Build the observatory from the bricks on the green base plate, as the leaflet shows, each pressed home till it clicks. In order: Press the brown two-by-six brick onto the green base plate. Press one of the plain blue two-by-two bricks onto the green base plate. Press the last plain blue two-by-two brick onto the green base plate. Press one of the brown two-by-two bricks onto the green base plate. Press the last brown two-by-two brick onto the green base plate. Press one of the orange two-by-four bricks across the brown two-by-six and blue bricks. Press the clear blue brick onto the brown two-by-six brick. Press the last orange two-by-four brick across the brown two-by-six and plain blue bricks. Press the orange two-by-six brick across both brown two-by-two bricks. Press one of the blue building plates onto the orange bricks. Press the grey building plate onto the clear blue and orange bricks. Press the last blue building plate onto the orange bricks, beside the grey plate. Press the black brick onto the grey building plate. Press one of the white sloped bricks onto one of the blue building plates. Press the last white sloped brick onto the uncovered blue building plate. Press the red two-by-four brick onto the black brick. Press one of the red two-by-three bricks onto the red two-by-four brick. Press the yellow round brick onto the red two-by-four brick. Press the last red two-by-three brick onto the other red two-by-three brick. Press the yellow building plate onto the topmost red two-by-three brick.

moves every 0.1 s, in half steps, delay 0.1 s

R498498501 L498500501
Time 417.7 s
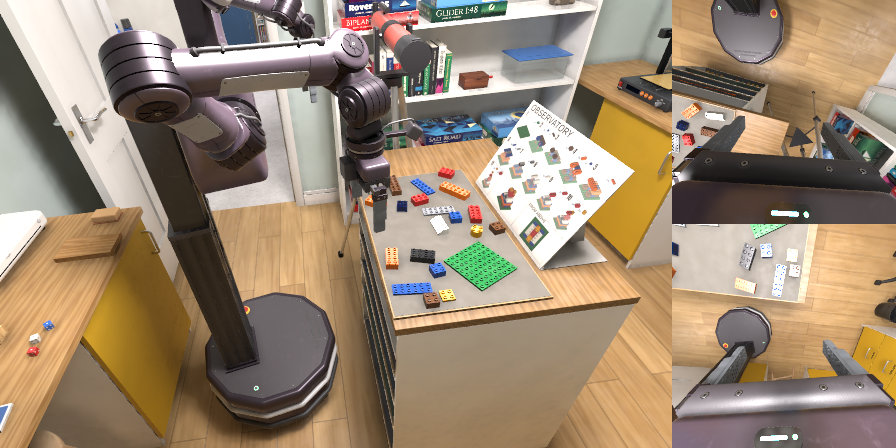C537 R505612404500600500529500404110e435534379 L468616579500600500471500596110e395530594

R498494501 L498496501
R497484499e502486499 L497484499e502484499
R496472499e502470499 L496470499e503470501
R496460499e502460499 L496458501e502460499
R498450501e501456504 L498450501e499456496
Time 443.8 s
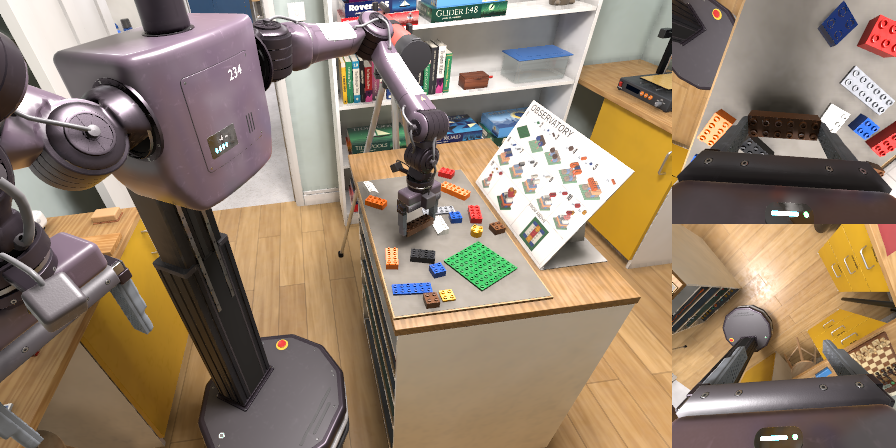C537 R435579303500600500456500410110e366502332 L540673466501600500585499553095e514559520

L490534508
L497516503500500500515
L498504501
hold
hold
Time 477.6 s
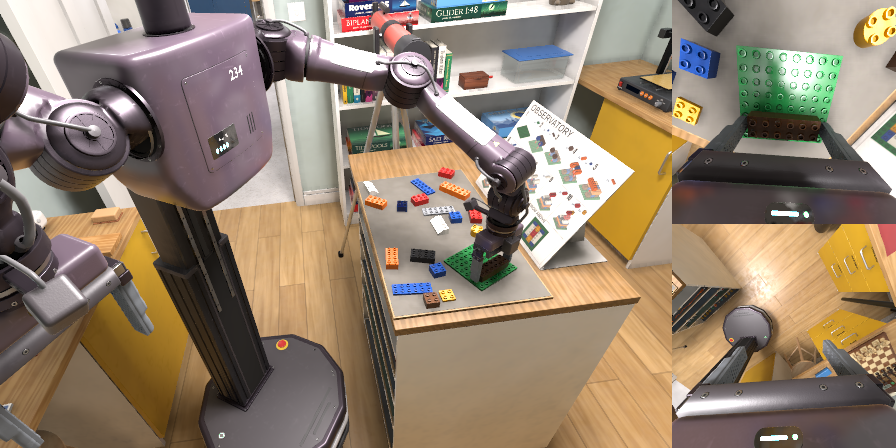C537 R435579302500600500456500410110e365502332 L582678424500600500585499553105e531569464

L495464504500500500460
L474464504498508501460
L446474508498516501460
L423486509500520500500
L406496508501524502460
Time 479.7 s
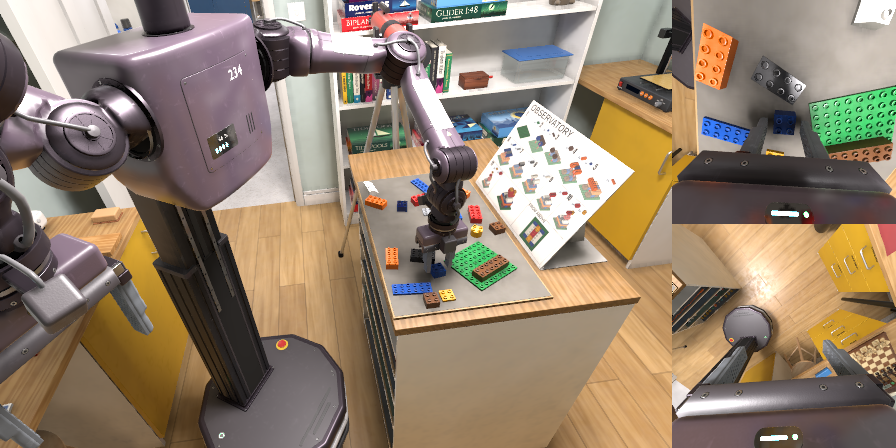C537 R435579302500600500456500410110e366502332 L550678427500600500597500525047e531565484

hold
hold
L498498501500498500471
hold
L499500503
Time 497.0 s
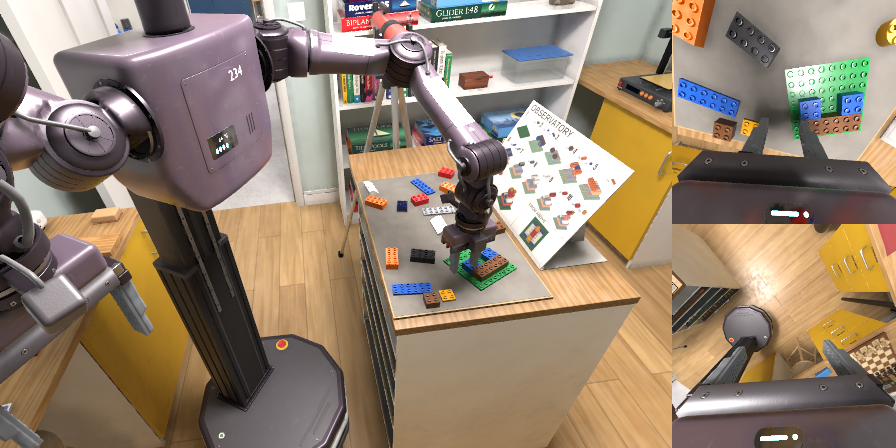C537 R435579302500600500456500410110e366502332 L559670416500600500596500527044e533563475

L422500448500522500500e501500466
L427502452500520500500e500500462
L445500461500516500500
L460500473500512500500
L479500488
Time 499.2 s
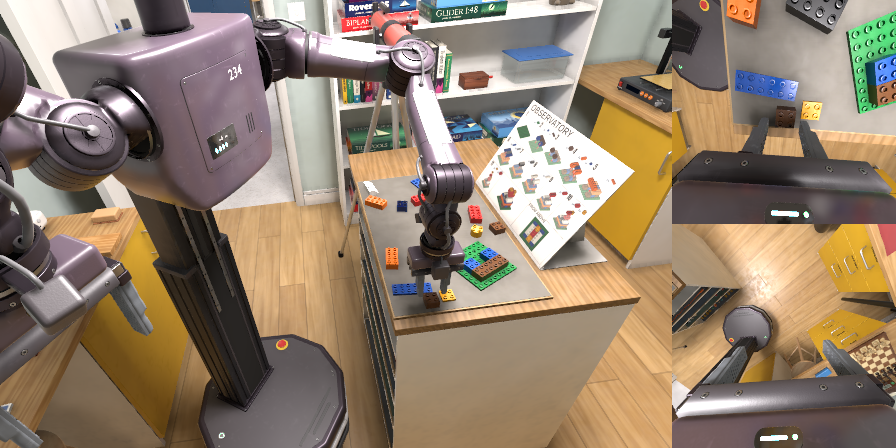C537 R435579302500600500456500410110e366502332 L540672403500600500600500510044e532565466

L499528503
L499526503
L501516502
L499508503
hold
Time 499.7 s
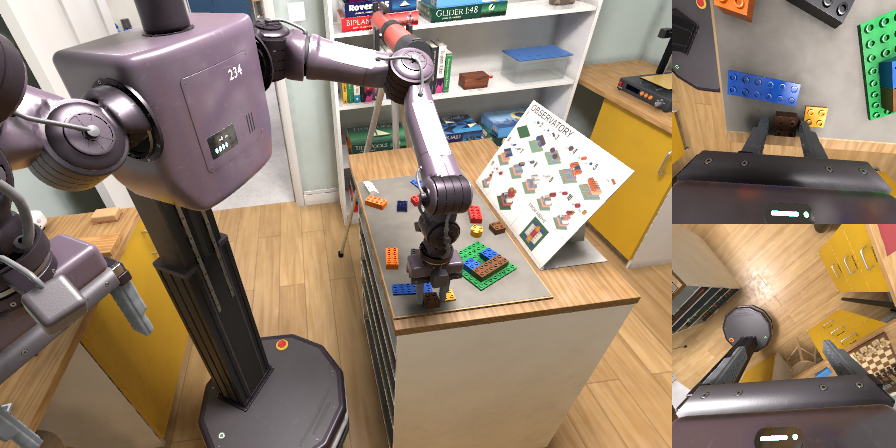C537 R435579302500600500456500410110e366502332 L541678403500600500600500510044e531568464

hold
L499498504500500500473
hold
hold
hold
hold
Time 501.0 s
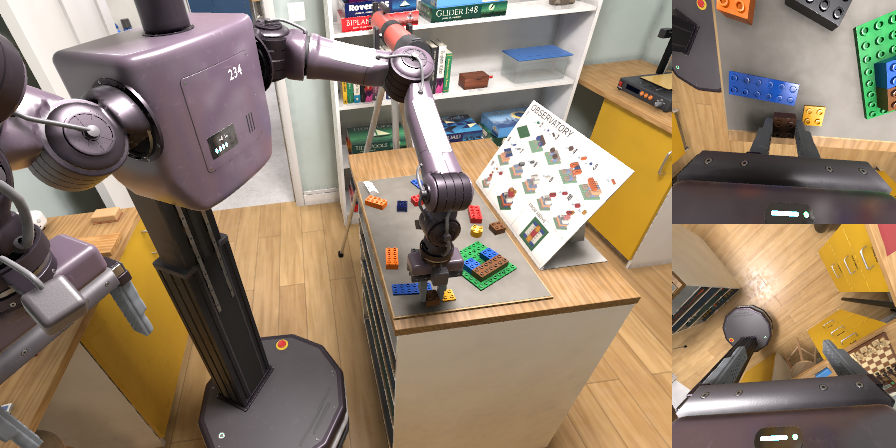C537 R435579302500600500456500410110e366502332 L542675404500600500599500511031e532566467

L537472549500478500500e505476540
L552478569500474500500
L557482578500472500500
L560484579500472500500
L560486579500472500500
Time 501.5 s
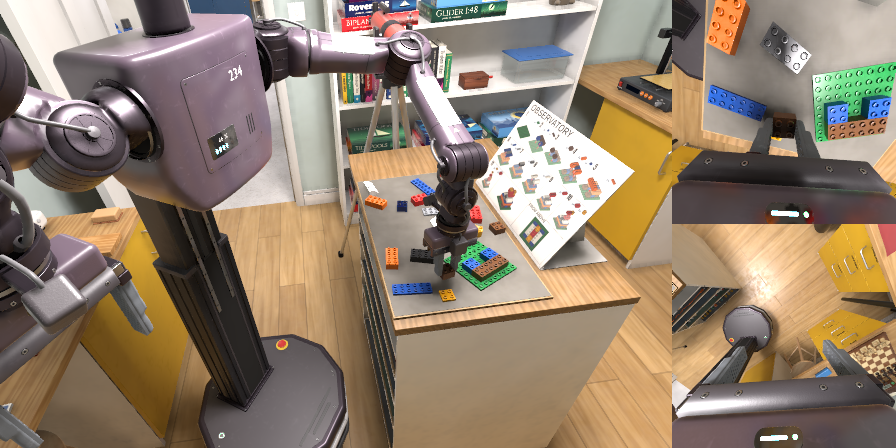C537 R435579302500600500456500410110e366502332 L555669422500600500594500535031e532562481

L557490576500472500500
L545504559500476500500
L530518541500484500500e497504505
L515526520502492499500
L502526506
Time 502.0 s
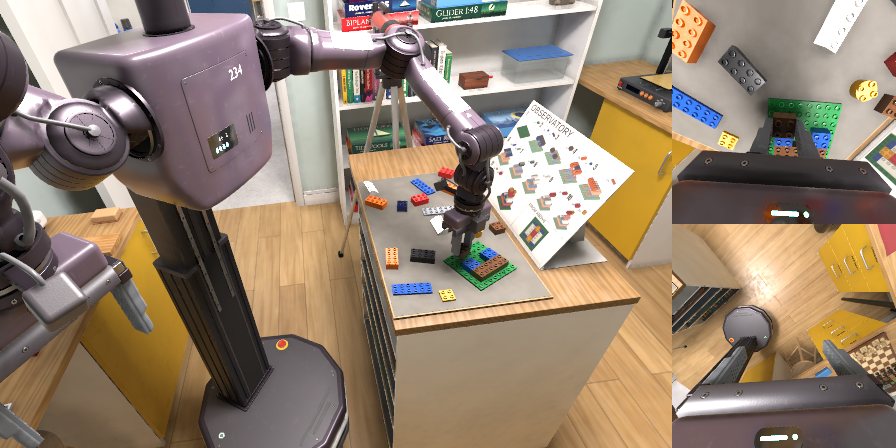C537 R435579302500600500456500410110e366502332 L566671436500600500585500552031e531562487

L498520501499500498500
L499510503
hold
hold
L498498501
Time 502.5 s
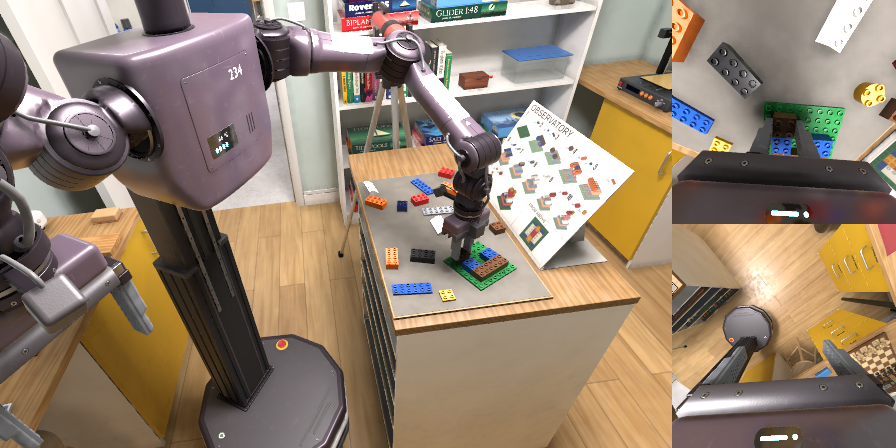C537 R435579302500600500456500410110e365502332 L566674436501600500585500552031e531564487

hold
hold
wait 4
L501502497
L502506493
L501506496
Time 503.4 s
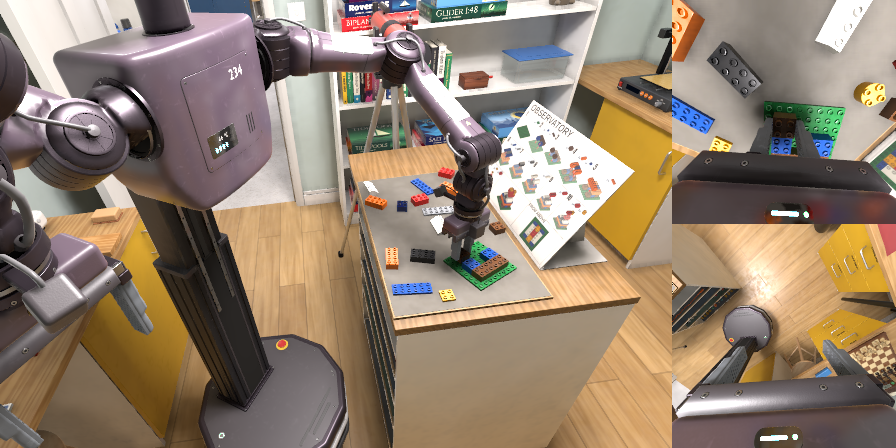C537 R435579302500600500456500410110e366502332 L567675435501600500585500552031e531564486

L499504498
hold
L498500501
L499500503
L499498504
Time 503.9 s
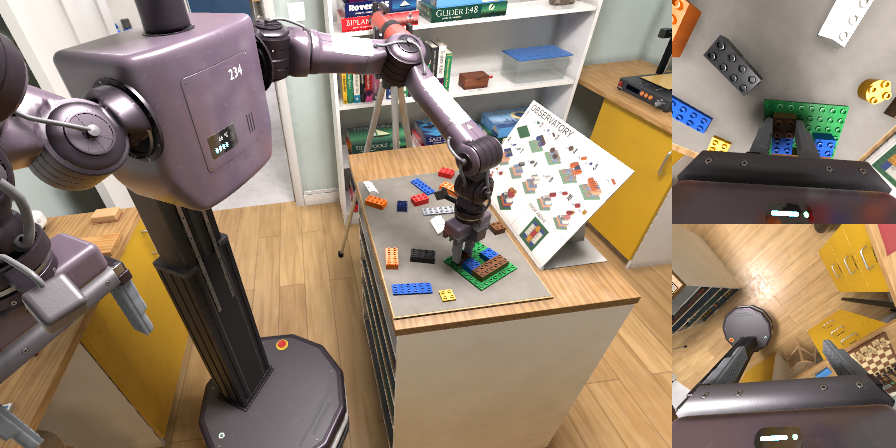C537 R435579302500600500456500410110e366502332 L567676434501600500585500552031e531565485

L497498503
hold
hold
L498500501
L498506501
L498512501
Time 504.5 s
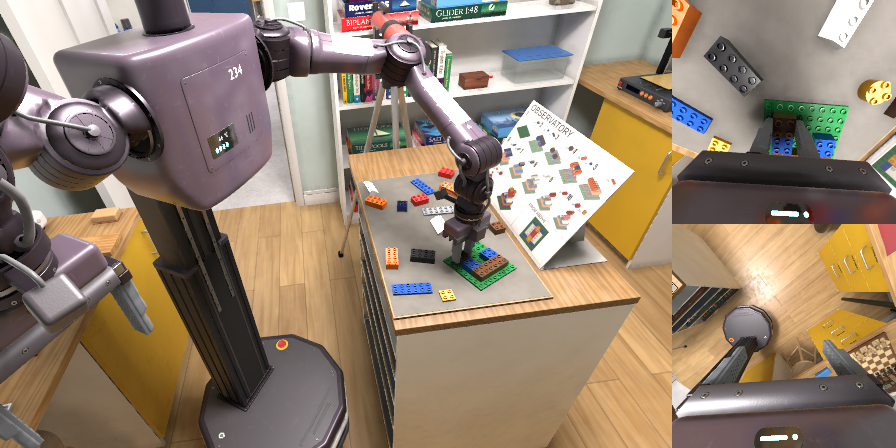C537 R435579302500600500456500410110e366502332 L567676434501600500585499552031e531565485

L498514501
L499516503
hold
hold
L499512503500500500500
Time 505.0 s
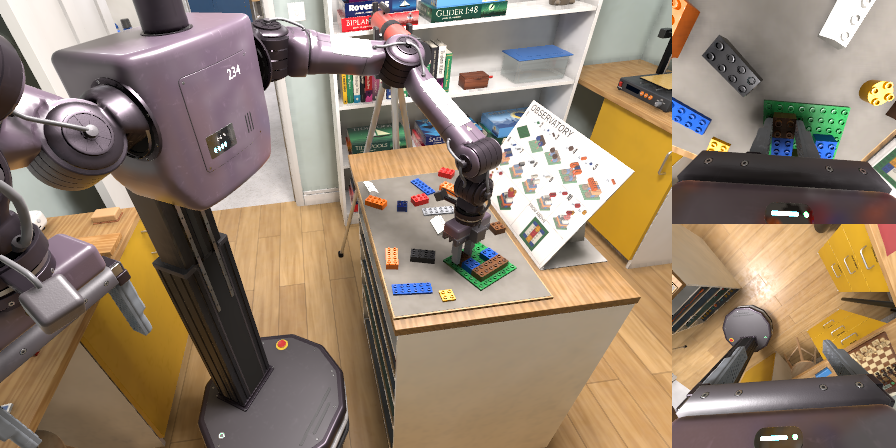C537 R435579302500600500456500410110e366501332 L567677434500600500585500552031e531565484

hold
hold
L499506503
L499500503500500500510
L499498503
hold
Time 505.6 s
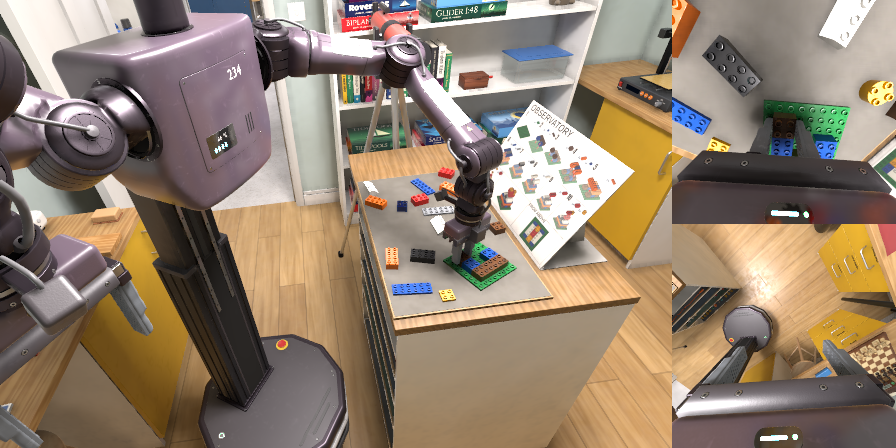C537 R435579302500600500456500410110e366502332 L567677434500600501585500552031e531565484

hold
L496496501
L496484501
L501472504500502500507
L519470519500506500500
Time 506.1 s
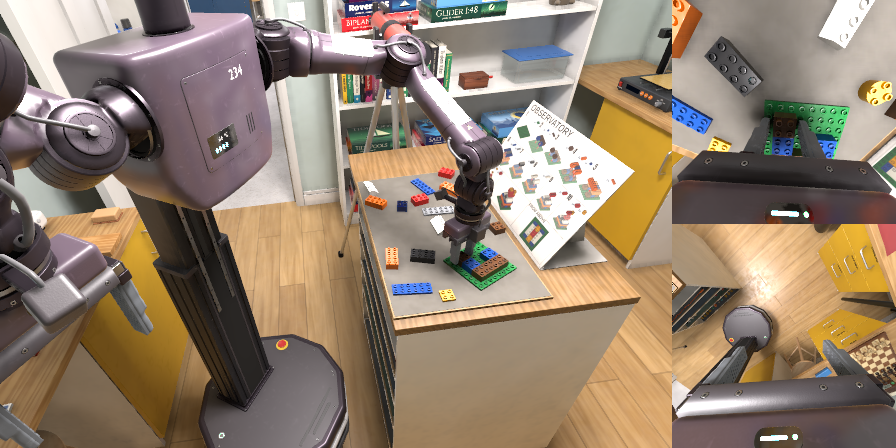C537 R435579302500600500456500410110e365502332 L567674435500600500585500552047e531564486

L537474536500510500500
L554486556498514501500
L568496566498516501500e504492492
L574502570500516500500
L573502568500518500500
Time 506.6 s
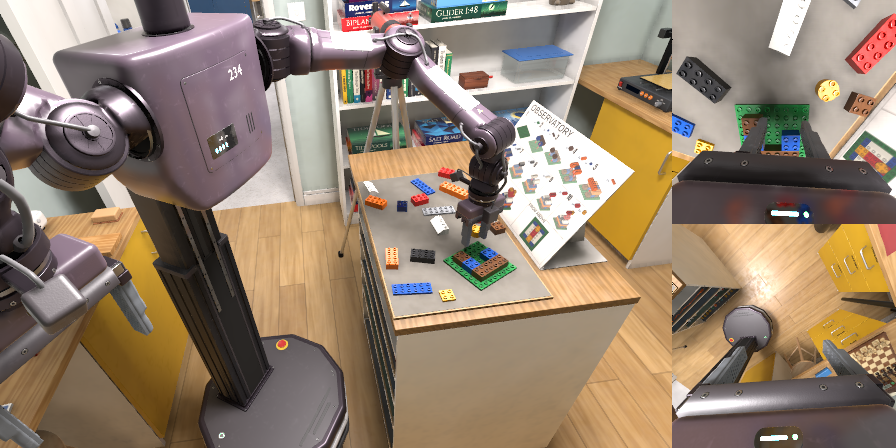C537 R435579302500600500456500410110e366502332 L581671448499600500591501542048e531561486

L569504568500518500500
L564504561501516497500
L550502549501512497500
L535498535499508498500
L517498520
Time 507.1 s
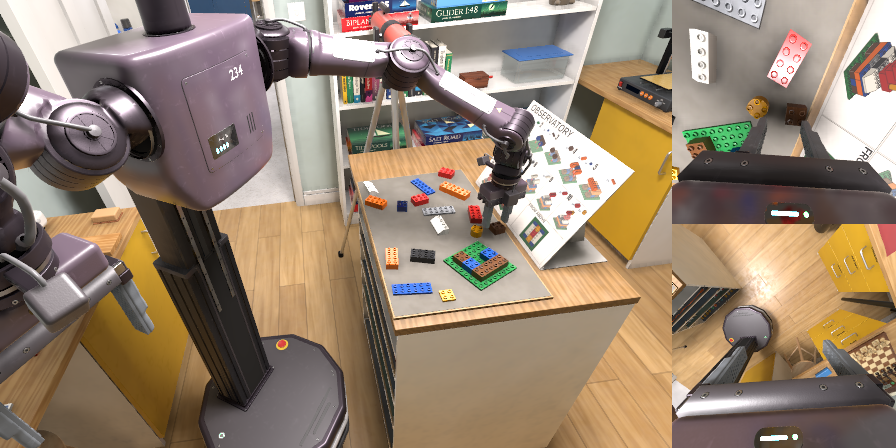C537 R435579302500600500456500410110e365502332 L598672464499600500596501528048e532567475

hold
hold
hold
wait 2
L496498499
L494498500
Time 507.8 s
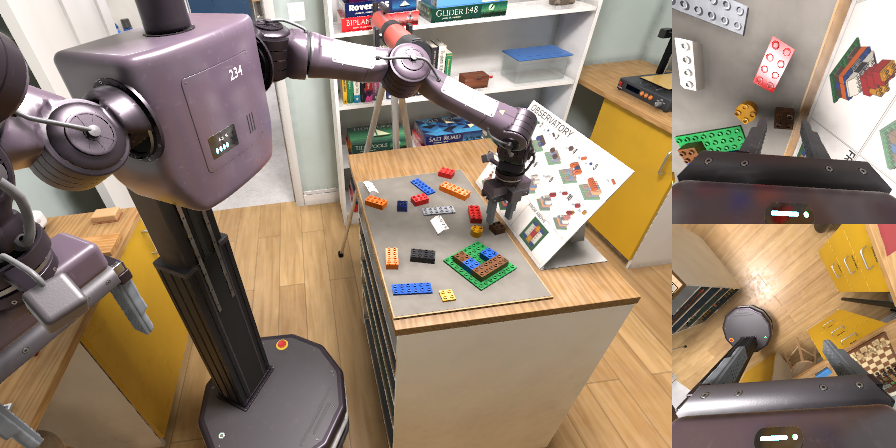C537 R435579302500600500456500410110e365502332 L600672465500600500596500527048e532568474

hold
hold
hold
L497506499
L497516497
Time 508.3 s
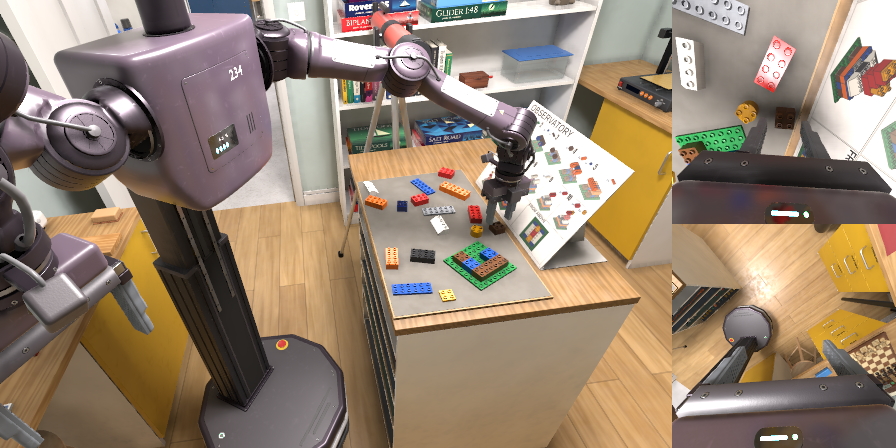C537 R435579302500600500456500410110e365502332 L599672465500600500596500527048e532568474

L497524497
L498526501
L496522501
L496516501
hold
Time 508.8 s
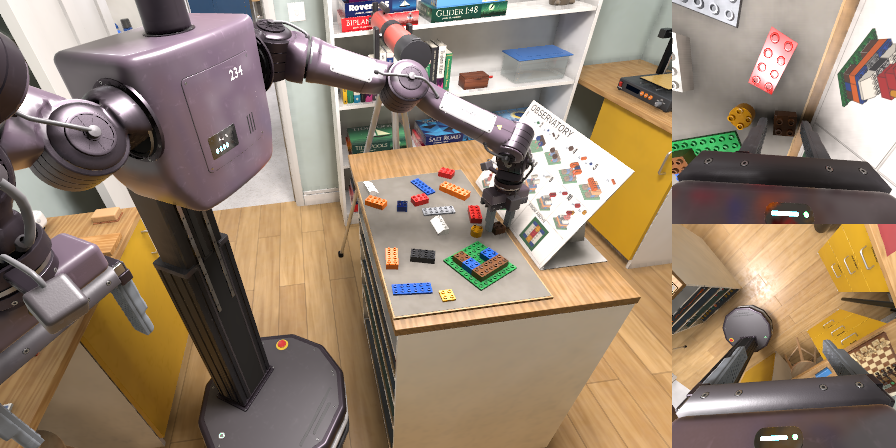C537 R435579302500600500456500410110e365502332 L600679464500600500596500527048e529576467

L494500502
hold
L494498502500500500469
L496496501
hold
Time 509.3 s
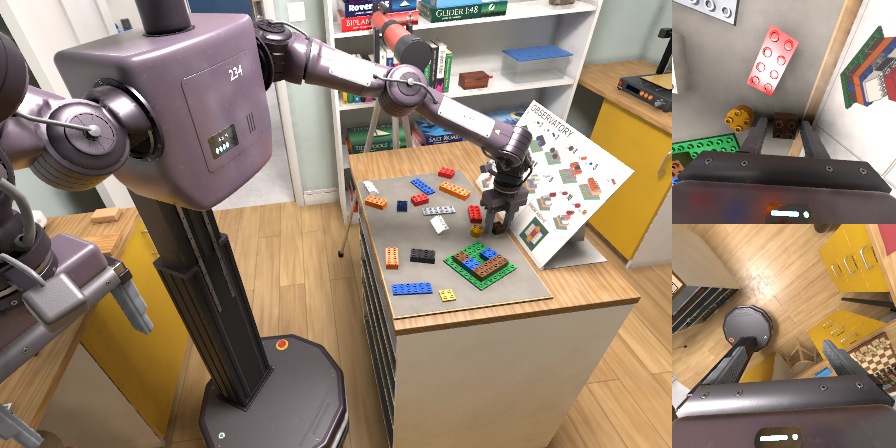C537 R435579302500600500456500410110e365502332 L600679464500600500596500527048e529577467

hold
hold
hold
L494498502
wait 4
L492498503
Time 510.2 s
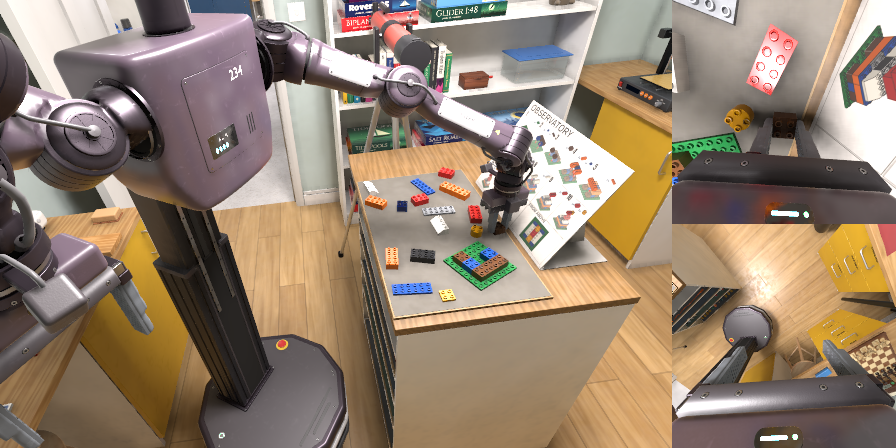C537 R435579302500600500456500410110e365502332 L600679464500600500596500527031e529577467

hold
hold
hold
L496496501
L494490502
L491474499500496500500
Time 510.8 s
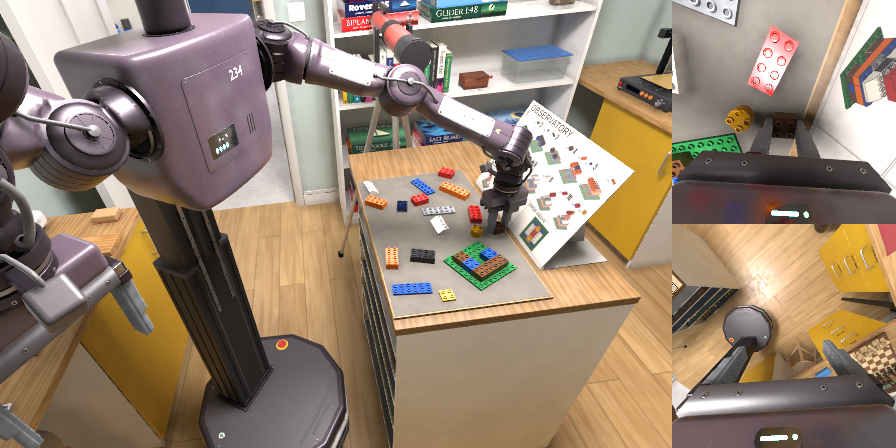C537 R435579302500600500456500410110e365502332 L599679464500600500596500527031e530575468

L482458491500490500500
L461458466500484500500
L441462444500480500500
L430472428500478500500
L427486425498478501500e499488523
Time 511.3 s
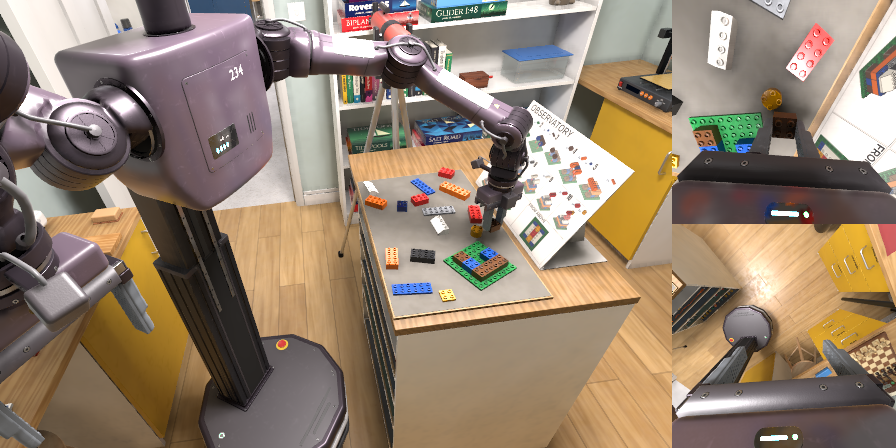C537 R435579303500600500456500410110e365502332 L589669453501600500590499543031e531564485

L440504440499482503500
L461516460501486502500
L479526480500492500500
L492528494
L497520503498500501500
